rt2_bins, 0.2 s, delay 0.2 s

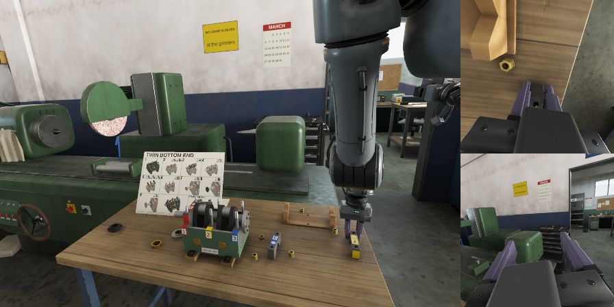R 535 -207 1333, 97 16 19, 14 -98 10, 80. L 407 21 825, -1 0 -100, -33 -94 0, 26. Base. Camera -355 419 1370, 96 3 -28, 2 -100 -5

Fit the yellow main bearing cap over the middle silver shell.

0 128 128 128 128 128 128 38 129 128 135 128 128 128 254 128 128 128
